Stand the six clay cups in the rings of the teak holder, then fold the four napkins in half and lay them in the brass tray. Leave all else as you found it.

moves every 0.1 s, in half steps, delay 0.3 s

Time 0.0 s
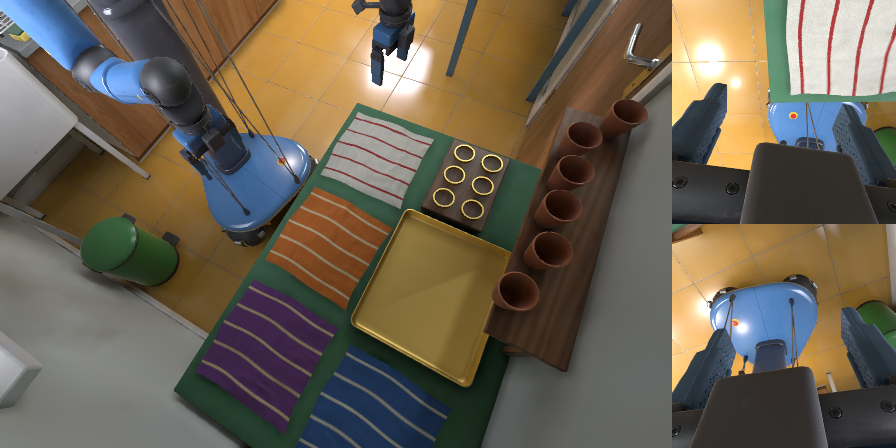C567 R421649353500600500435500424094e358616394 L522649416500600500435500424094e456604458

hold
B501500500
B505499500
R500500500 B510497500
B515495500
B520494500
B524493500
B528493500
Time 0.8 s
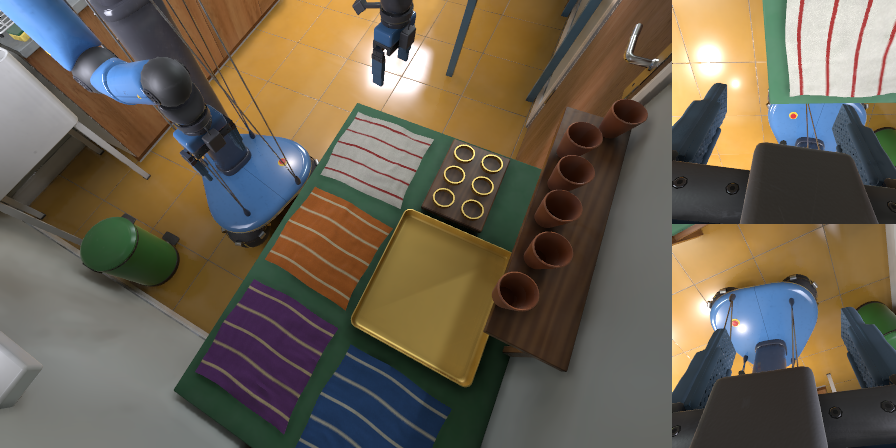C567 R422649352500600500435500424094e359616392 L523649414500600500435500424094e457604456

B530492500
B532491500
B533490500
B535490500
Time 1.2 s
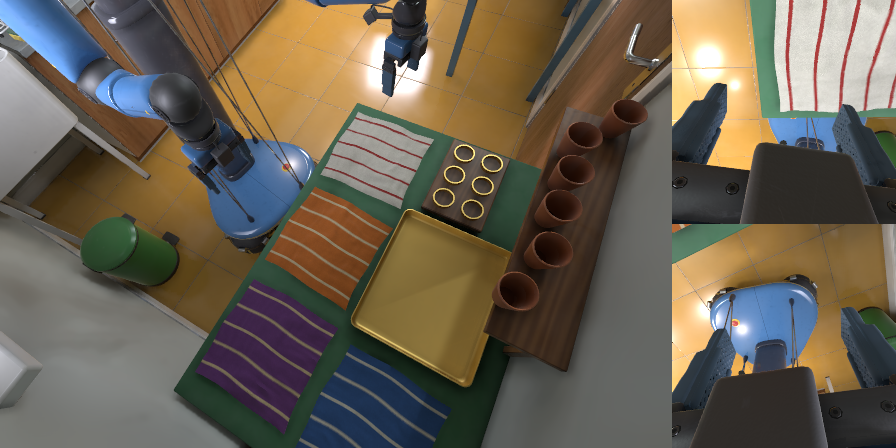C567 R428649342500600500435500424094e365616383 L529649405500600500435500424094e463604447

B535491500
B534491500
B532491500
L499498503 B530491500
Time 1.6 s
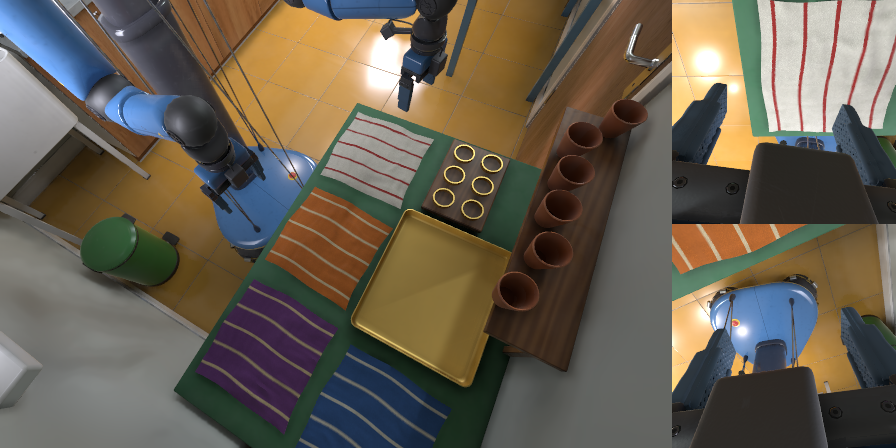C567 R437649329500600500435500424094e373616370 L538649392500600500435500424094e472604435

B528492500
B525493500
B521494500
B516496500
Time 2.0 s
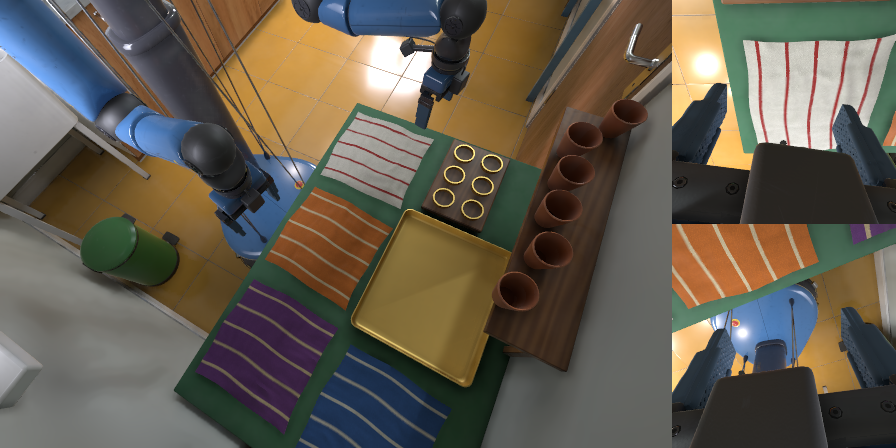C567 R446649317500600500435500424094e382616358 L547649379500600500435500424094e480604422

B512497500
B507498500
hold
hold
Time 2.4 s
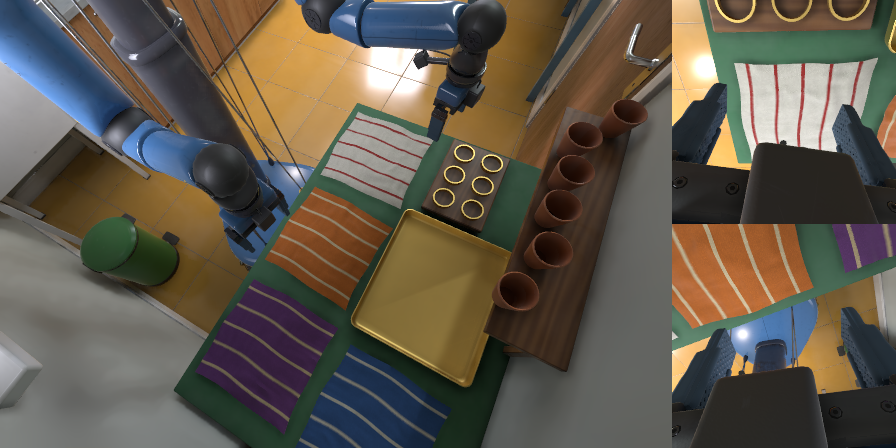C567 R451649308500600500435500424094e387616350 L552649371500600500435500424094e486604414

hold
hold
hold
hold
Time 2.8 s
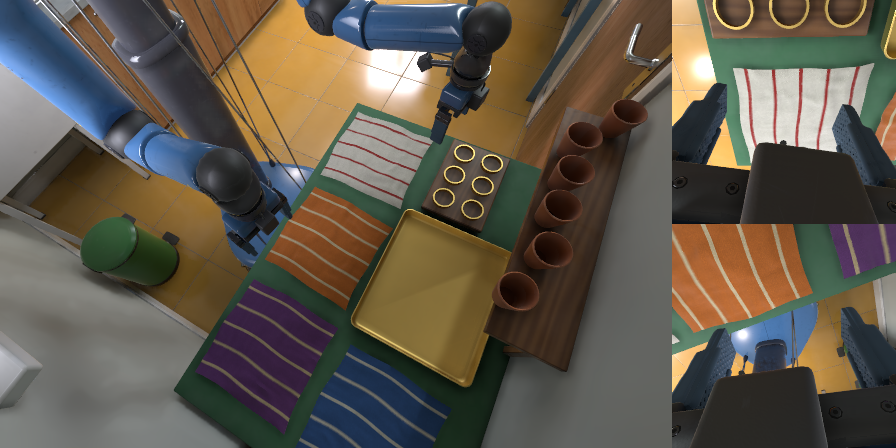C567 R452649307500600500435500424094e388616348 L553649370500600500435500424094e487604412

B500500498
B500500491
B500500479
B500500465
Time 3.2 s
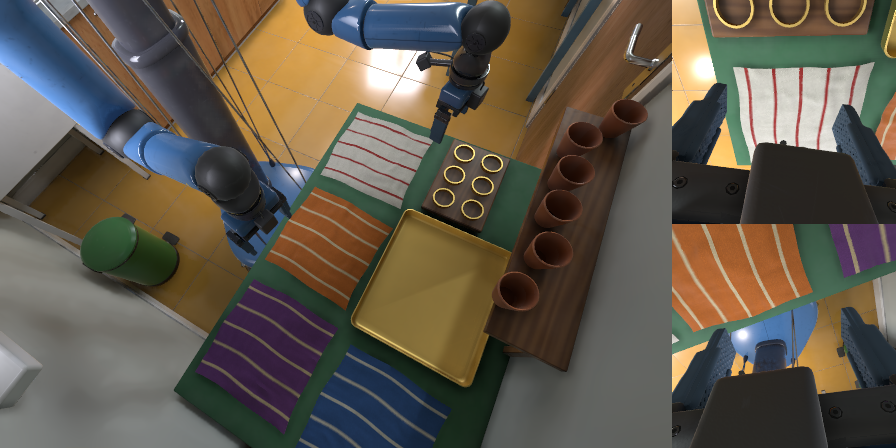C567 R452649307500600500435500424094e388616348 L553649370500600500435500424094e486604412

B500500453
B500500443
B500500435
B500500430
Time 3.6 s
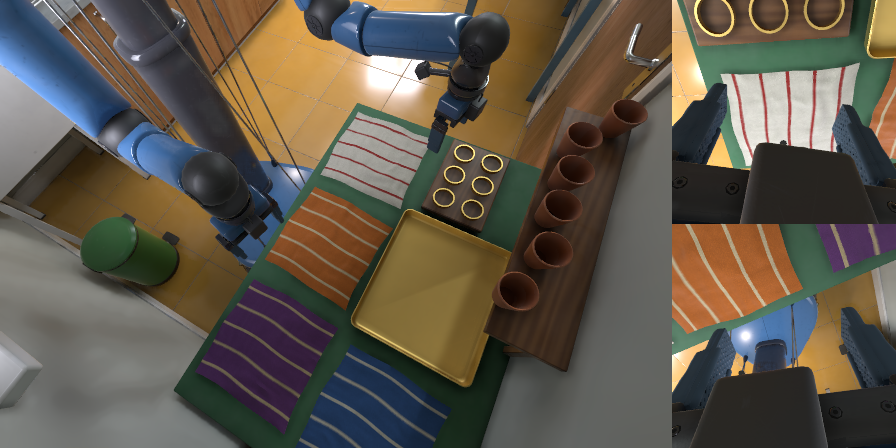C567 R446649304500600500431500428094e385616349 L550649361500600500431500428094e487604407

B500500427
B500500427
B500500429
B500500435
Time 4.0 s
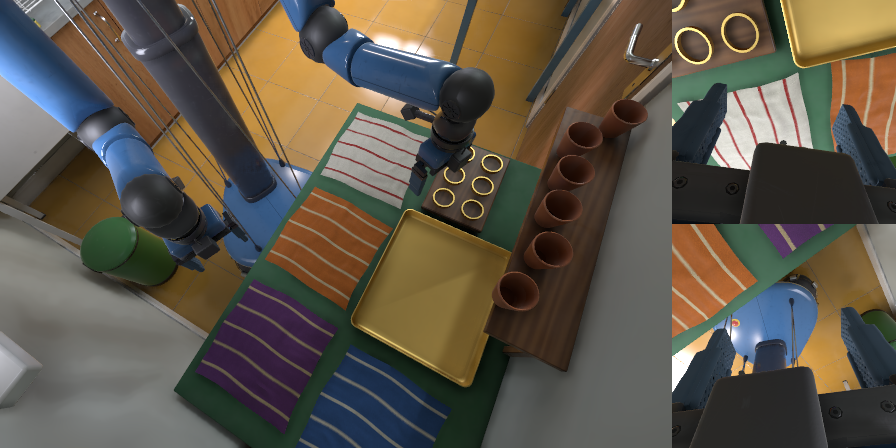C567 R425649297500600500418500443094e373616353 L538649332500600500418500443094e485604390

B500500443
B500500452
B500500464
B500500477
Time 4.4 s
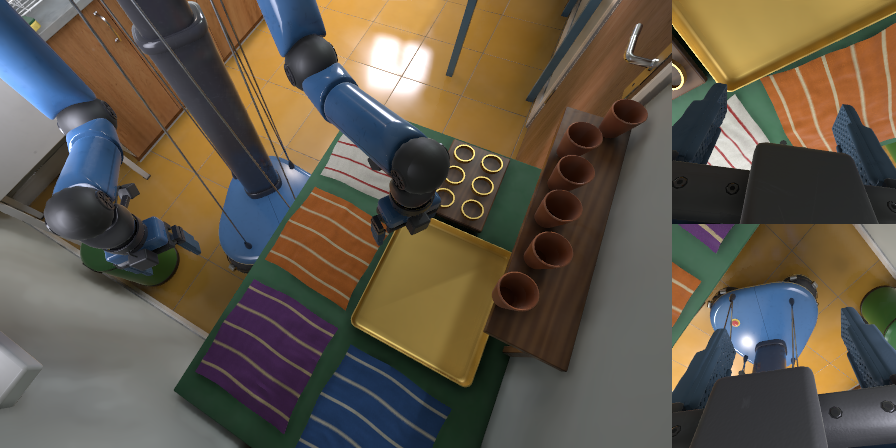C567 R400649294500600500408500462094e362616359 L518649304500600500408500462094e478604372

B500500490
hold
hold
hold
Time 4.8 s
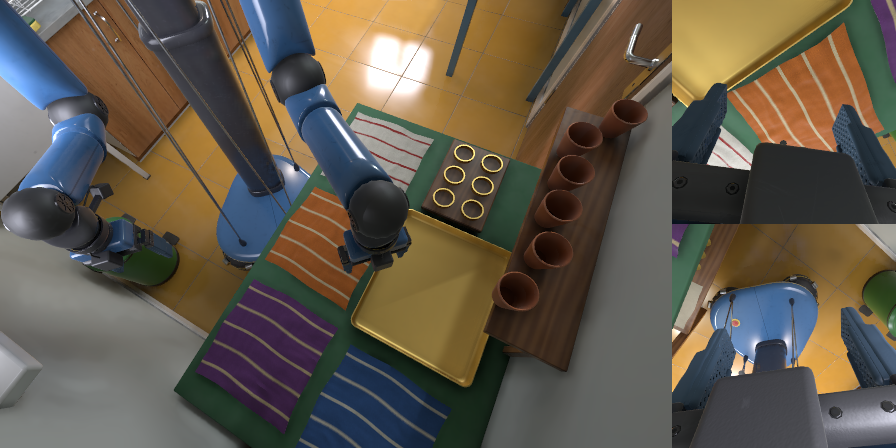C567 R386649294500600500404500473094e356616364 L505649291500600500404500473094e474604363

hold
hold
L508492498497500499490
L518482496
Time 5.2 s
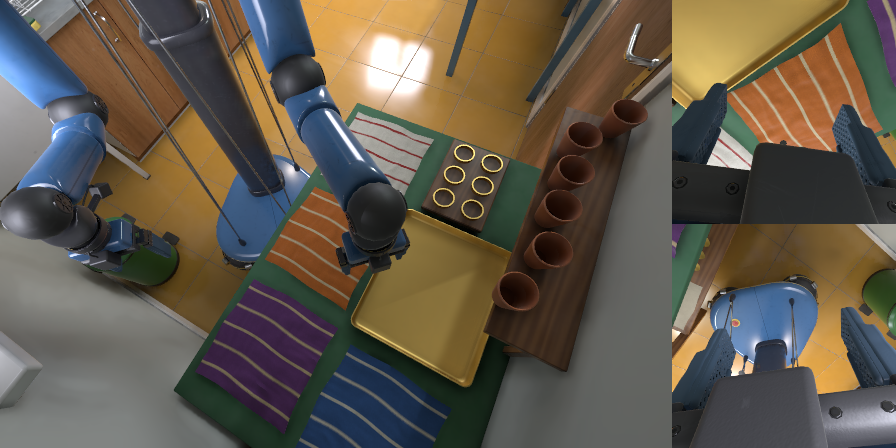C567 R386649294500600500404500473094e356616364 L505649290500600500404500473094e473604362

L532468494495500498500
L546458489492500497500
L558446486490498498500
L566438485488498497500
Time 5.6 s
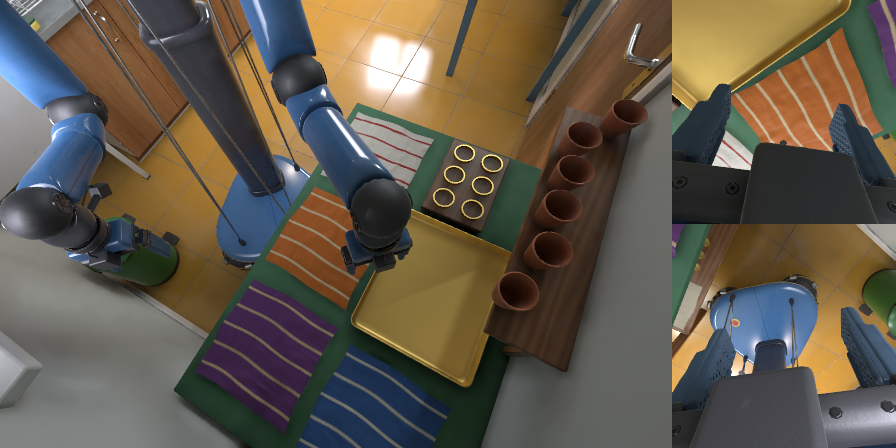C567 R386649294500600500404500473094e356616364 L507646290501600498404500473084e474604362

L570434485487500495500
L572436484487500495500
L577444479488498497500
L582454477487498495500
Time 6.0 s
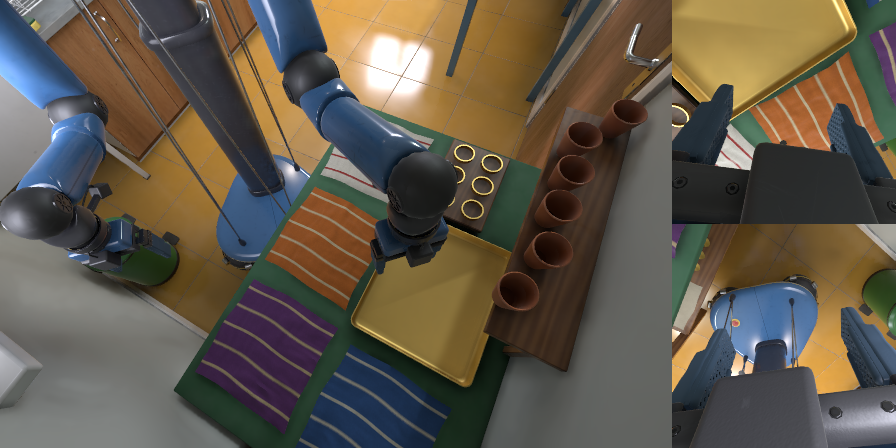C567 R386649294500600500404500473094e356616364 L521634286503599490404500472084e480601359

L586464475485500496500
L583474474485500496500
L577480475487500495500
L565482478488500494500
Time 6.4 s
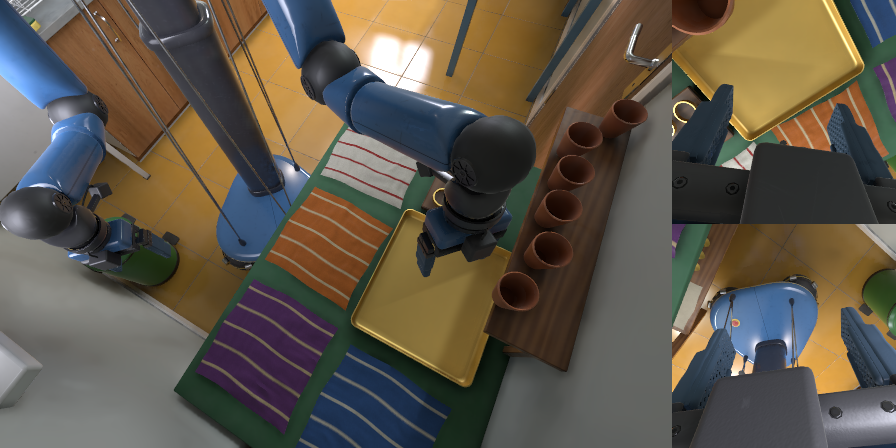C567 R386649294500600500404500473094e356616364 L538623282506598480404500472084e490594355

L554486483489500496500
L542490485492500497500
L529492491495500498500
L517494494
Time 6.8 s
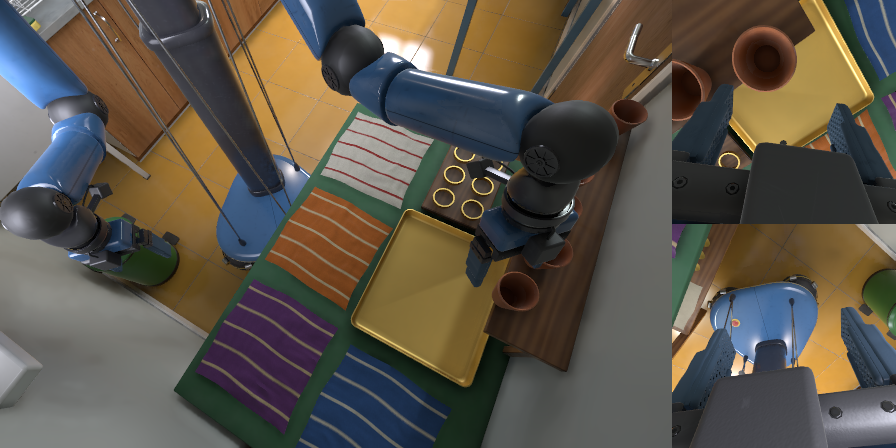C567 R386649294500600500404500473094e356616364 L554618277509595471404500472084e499586352

L508496498
L502498499
hold
hold
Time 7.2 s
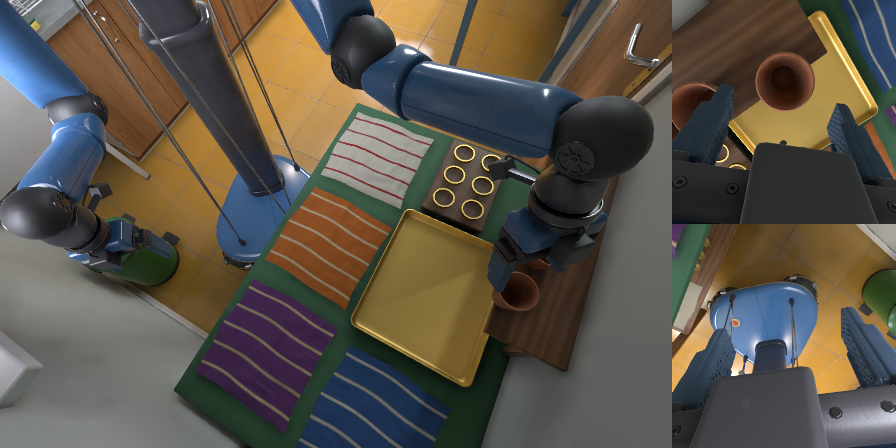C567 R386649294500600500404500473094e356616364 L560617275509594468404500472084e503582351

R500500500 L500498500
R500506500
R500512500e500512500 Le502512499
R499518503e500522500 Le503518496
R500522500e500528500 Le503522496
R500526500e500528500 L500496500e505522496
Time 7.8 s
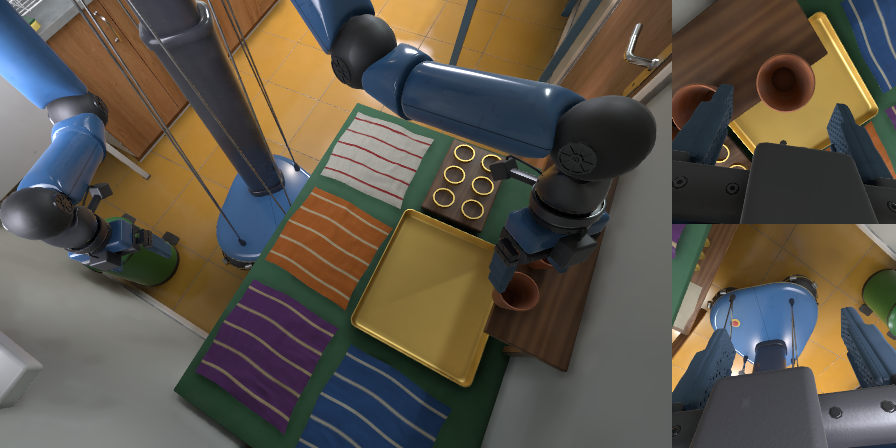C567 R386650294500600500404500473094e356616364 L560617274509594468404500472084e503582351

R500532500e500532500 Le505524496
R500536500e500536500 L500498500500500500500e506526495
R500538500e500540500 Le506528493
R500540500e500542500 Le507528492
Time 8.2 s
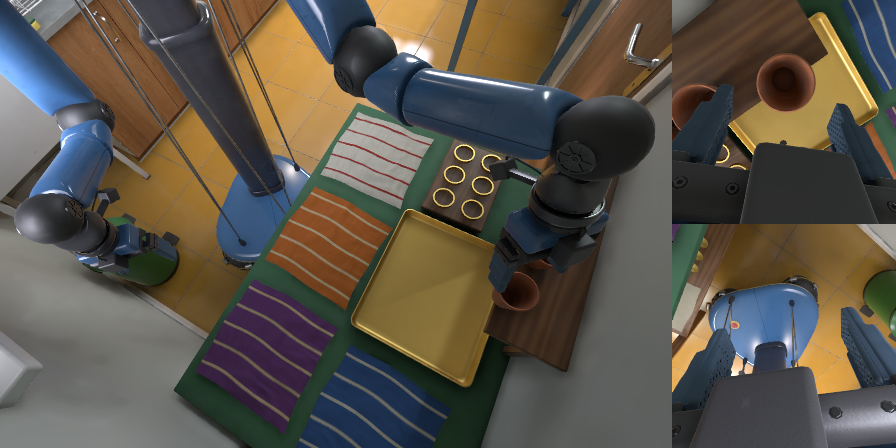C567 R386655294500600500404500473094e356621364 L560617274510594468404500472084e504586350

R500540500e500542500 Le507526492
R500540500e500540500 Le507526492
R500538500e500540500 Le507524492
R498536501e500538500 Le507522492
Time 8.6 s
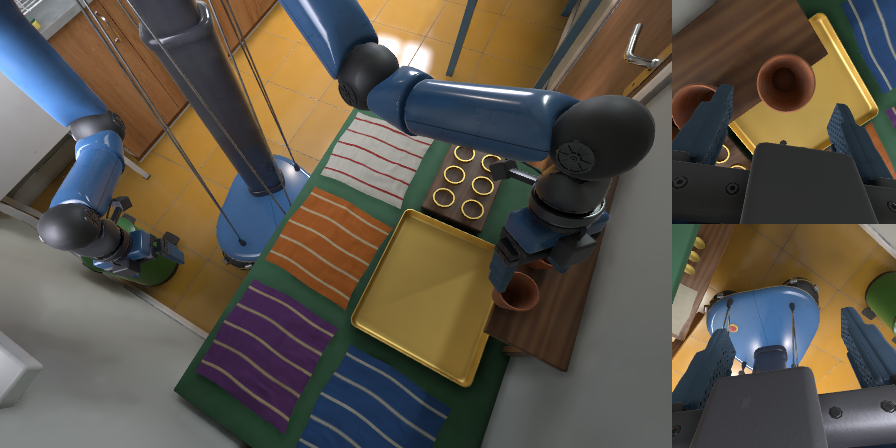C567 R386664294500600500404500473094e356630364 L560617274510594467404500472084e505592349

R498532501e500534500 Le506520495
R500530500e500530500 Le505516496
R500526500e500526500 Le503514496
R501520502e500520500 L500500500e503512496
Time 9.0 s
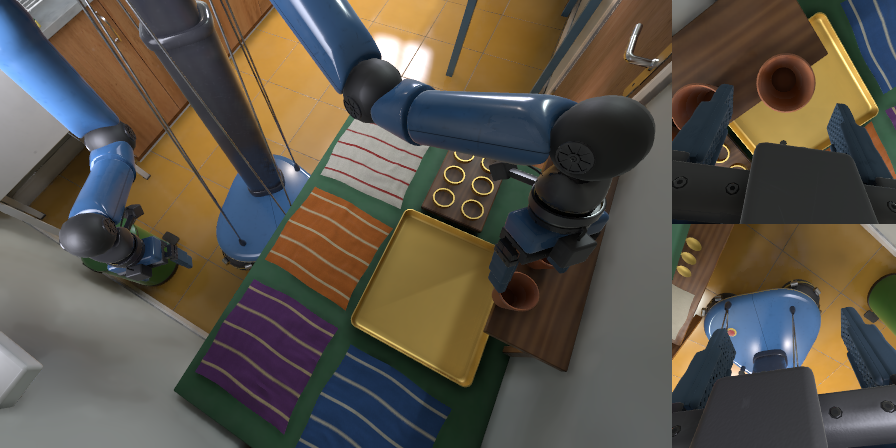C567 R386672294500600500404500473094e356639364 L560617274510594468404500472084e507597347

R501514502e500514500 Le502508499
hold
hold
hold
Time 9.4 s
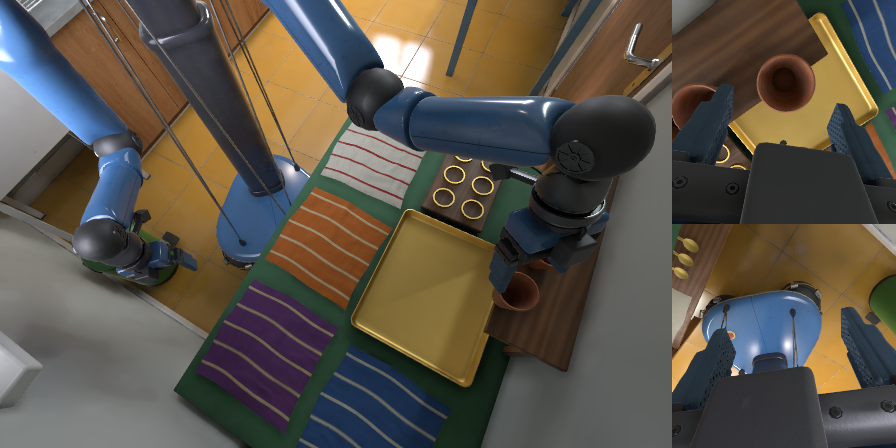C567 R386678294500600500404500473094e356645364 L560617274510594468404500472084e508601345

hold
L499510498
L500520496
L501528493
L501534488
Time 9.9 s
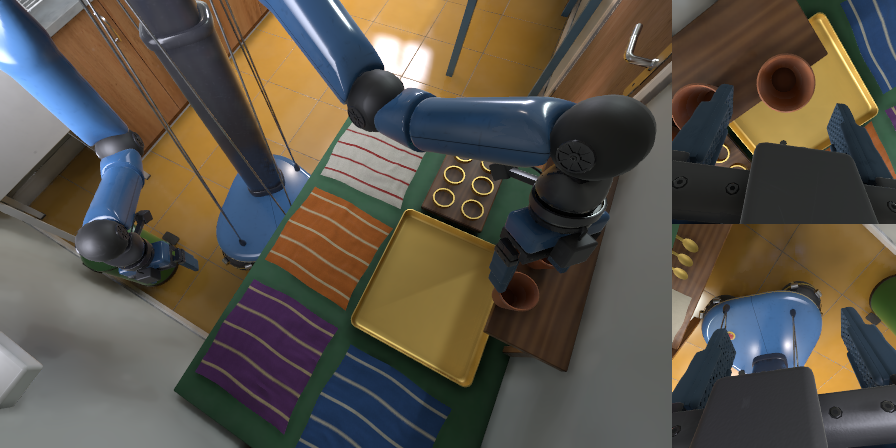C567 R386679294500600500404500473094e356646364 L560617274510594468404500472084e508601345

L501536488
L501536488
L501534488
L502532490
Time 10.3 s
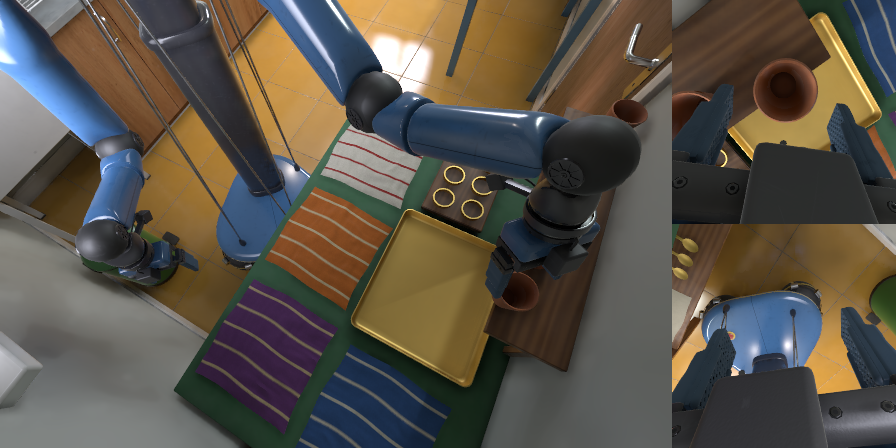C567 R386679294500600500404500473094e356646364 L560623273509594468404500472084e507602346

L501524493497500499500
L500514496
L499506498
hold
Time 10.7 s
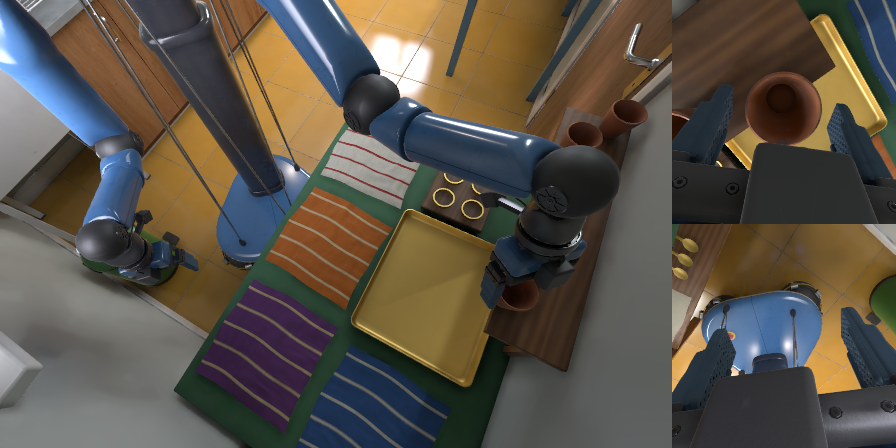C567 R386679294500600500404500473094e356646364 L561630270509594468404500472084e506603346

hold
L500500500500500500495
hold
hold
L501498502500500500495
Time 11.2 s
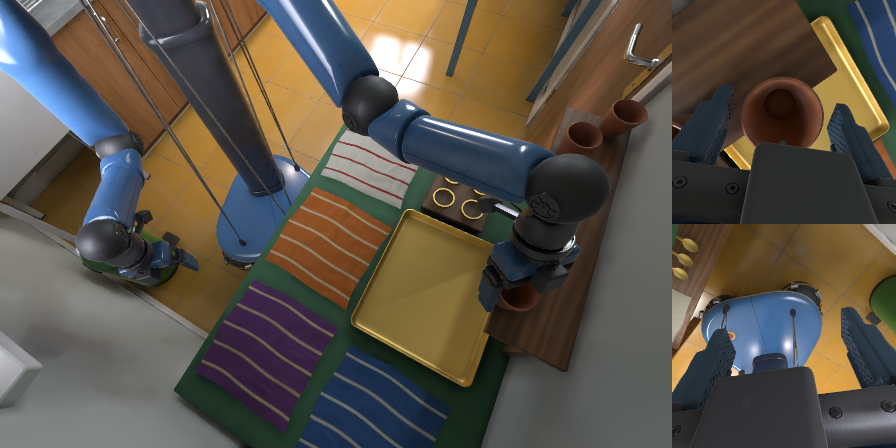C567 R386679294500600500404500473094e356646364 L561632269510594467404500472084e506604346

L501498502500500500495
L500498500500500500495
L500500500500500500495
L500500500500500500495
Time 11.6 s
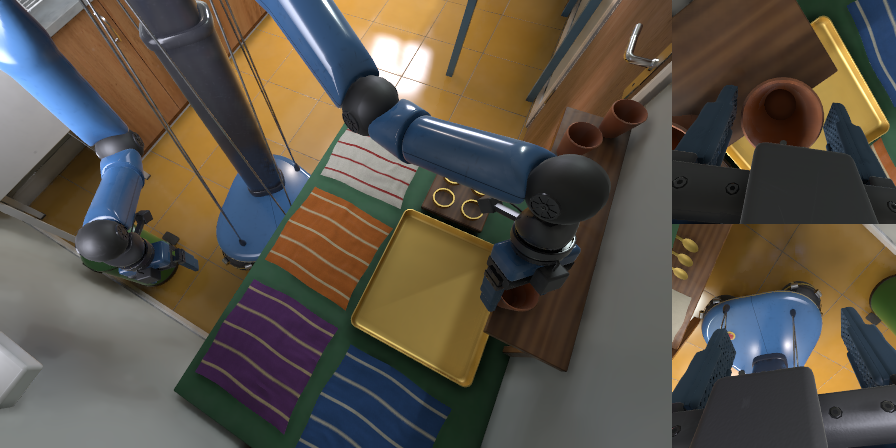C567 R386679294500600500404500473094e356646364 L561632269510594467404500472077e506604346

L498500501500500500495
L498500501500500500495
L500500500500500500495
L500500500500500500495
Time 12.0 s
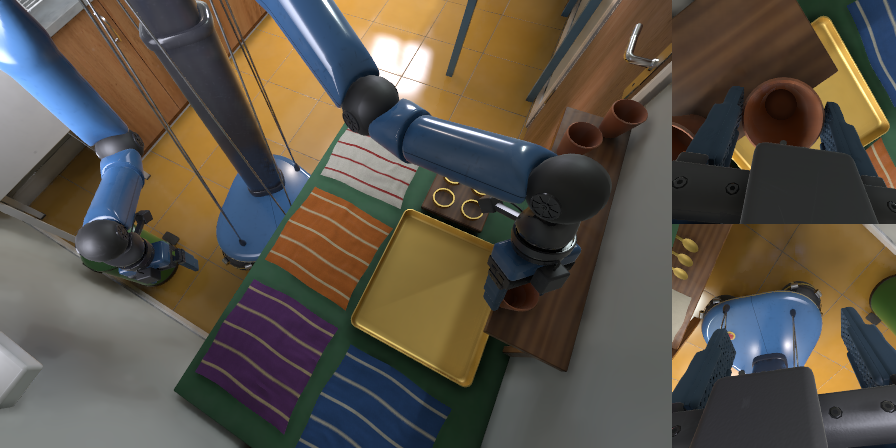C567 R386679294500600500404500473094e356646364 L561632269510594467404500472067e506604346

L500500500500500500495
hold
L500500500500500500495
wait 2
L498488501
L495478504
L491472513
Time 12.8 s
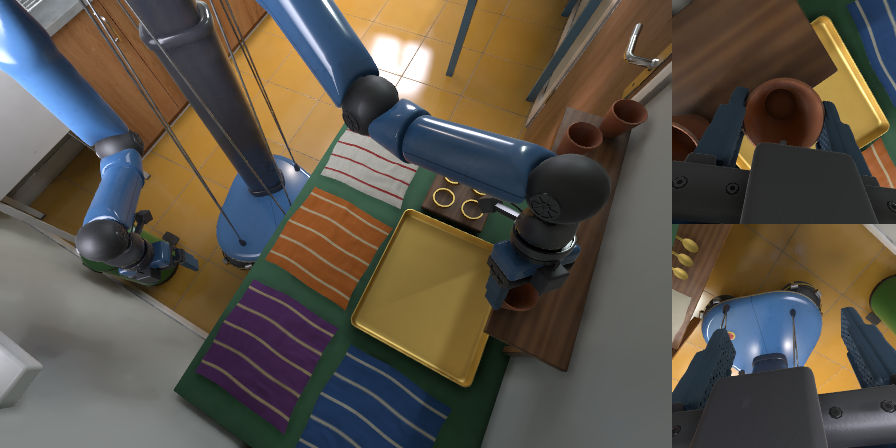C567 R386679294500600500404500473094e356646364 L561632269510594467404500472060e506604346

R498500501 L484474527502498499500
L478488548
L474506567
L474518581
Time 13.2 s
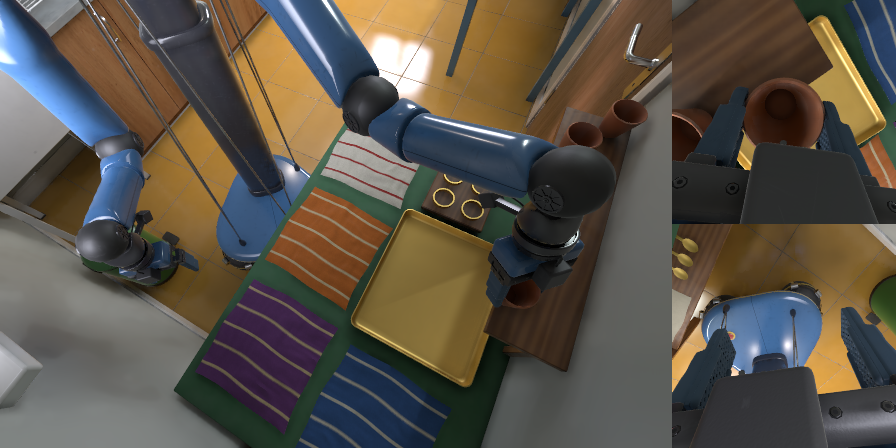C567 R386679294500600500404500473094e356646364 L560629271510594467404500472060e506604346

L475522587
L486532588
L499540587
L511548583
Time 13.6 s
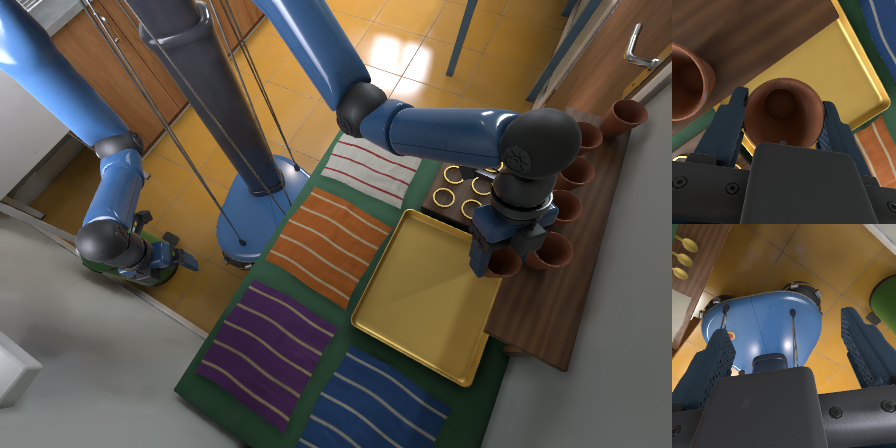C567 R386679294500600500404500473094e356646364 L554630287511594467404501471060e501619357

L520552579
L526554574
L531556571
L532556569500500500500
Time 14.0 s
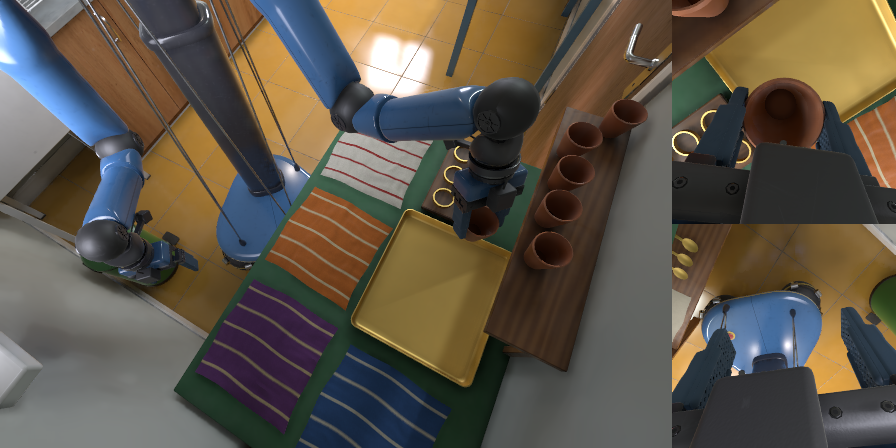C567 R386679294500600500404500473094e356646364 L554637303510594467404501471060e498626367

R500500500 L532554567
L528552560
L526548550
L524544537
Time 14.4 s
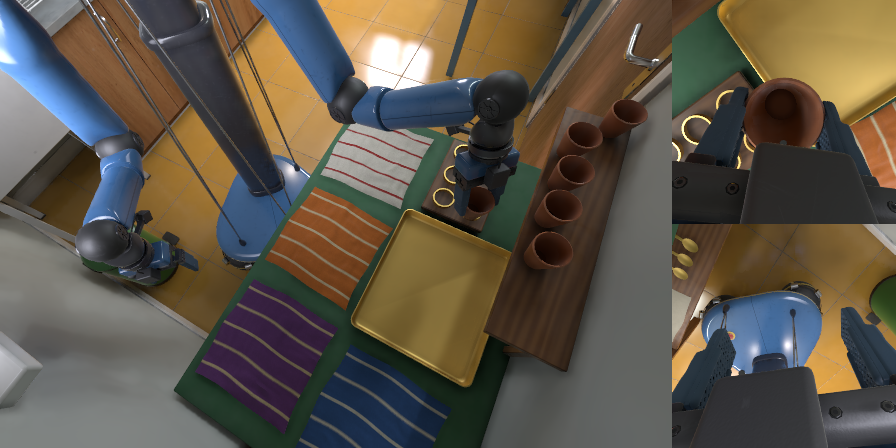C567 R386679294500600500404500473094e356646364 L560650319510594467404500471060e496632377

L522542527
L522542518
L521542512
L520540506
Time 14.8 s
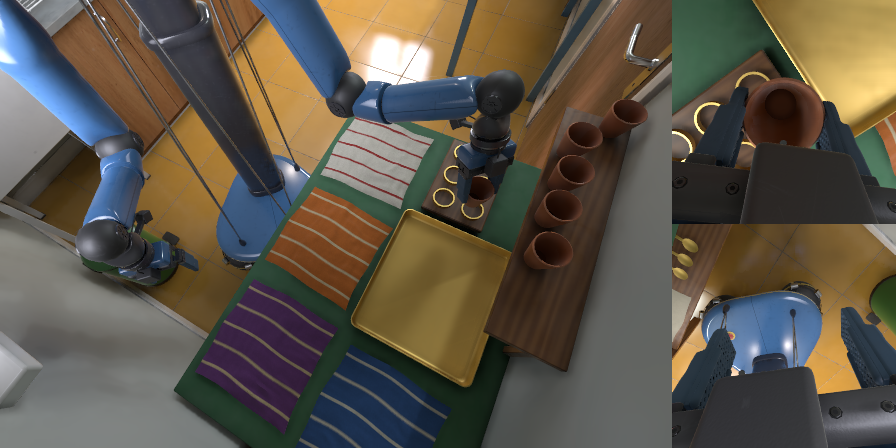C567 R386679294500600500404500473094e356646364 L566661330510594467404500471060e494635384

L517536503
L512526501
L507516501
L504508500
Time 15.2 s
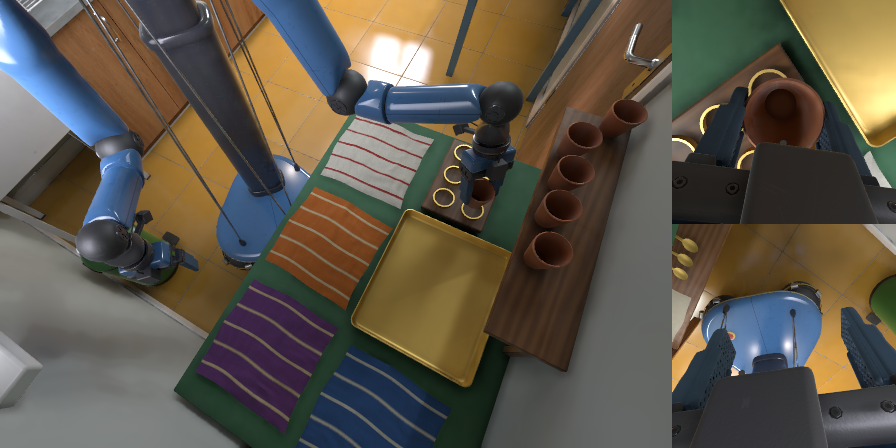C567 R386679294500600500404500473094e356646364 L571671333510594467404500471060e495635385

hold
hold
hold
L498502501
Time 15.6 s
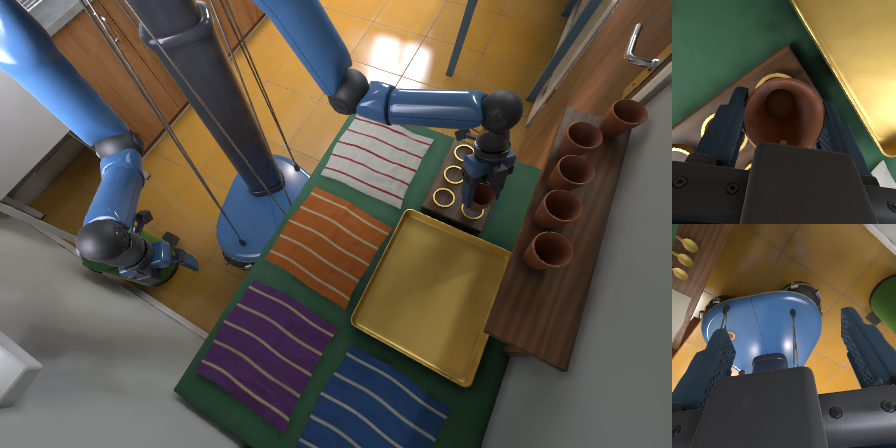C567 R386679294500600500404500473094e356646364 L573675333510594467404500471060e496635385

L501506502
L501508502
L501510502
L501510502
L501510502500502500500
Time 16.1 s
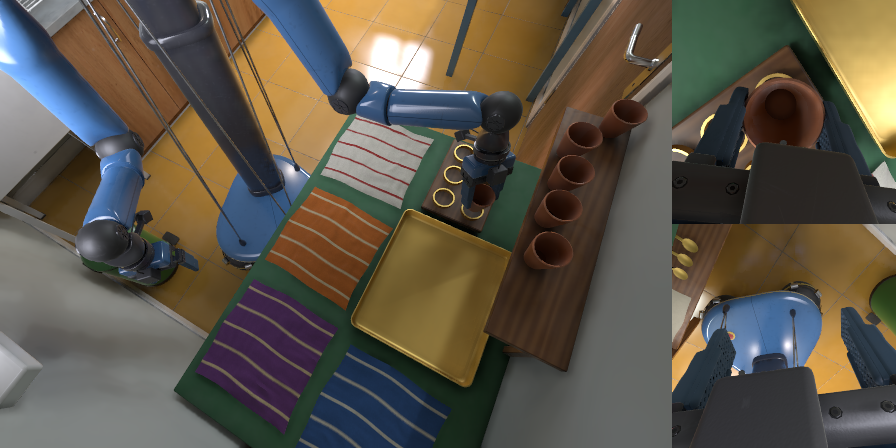C567 R386679294500600500404500473094e356646364 L573676334510594468404500471060e496635386

L501510502
L501510502
L498510501
L498510501
